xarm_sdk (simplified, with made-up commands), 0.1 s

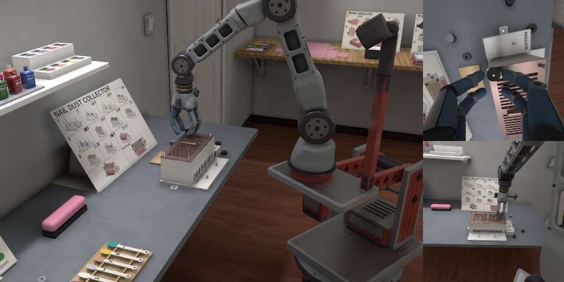R 647 -328 898, 0 0 -100, -42 91 0, 29, tips 18 -22 147, 18 22 146, -18 22 147, -18 -22 147. Base. Camera 1489 954 1530, -55 -73 -40, -80 60 0
arm.set_servo_cartesian([646.5, -328.4, 898.4, 179.8, -0.2, -155.3])
arm.set_gripper_position(193)
arm.move_thumb(18.1, -22.4, 146.7)
arm.move_index(18.4, 22.3, 146.3)
arm.move_middle(-18.4, 22.0, 146.6)
arm.move_ring(-18.4, -21.8, 146.8)
base.move(0.0, 0.0, 0.0)

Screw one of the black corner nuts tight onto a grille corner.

arm.set_servo_cartesian([644.7, -325.9, 896.4, 179.8, -0.2, -145.3])
arm.move_thumb(18.1, -22.3, 146.7)
arm.move_index(18.4, 22.9, 146.2)
arm.move_middle(-18.4, 21.8, 146.9)
arm.move_ring(-18.4, -22.2, 146.9)
